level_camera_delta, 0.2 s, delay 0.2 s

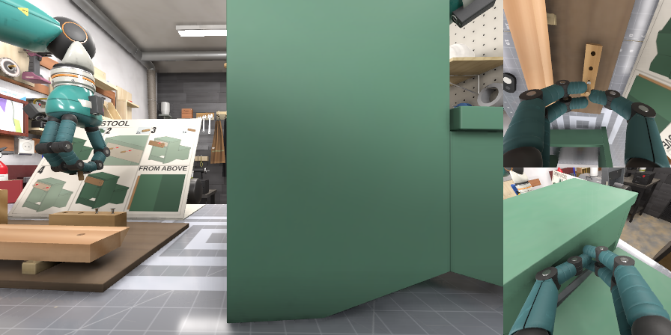R 169 -164 324, -68 47 56, 64 0 77, 0, tips 0 -2 142, 12 2 146, -12 1 146. L -295 11 366, 11 99 -1, 1 1 100, 1, tips 0 11 130, 12 -8 131, -12 -6 130. Base. Head 25 0. Camera 1080, 0 0 100, 100 0 0

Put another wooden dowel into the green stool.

R494500500500499500500t500497502i500496499m500499500 L524447468494483472499t500499499i500503499m500499500 B500500500 E500500
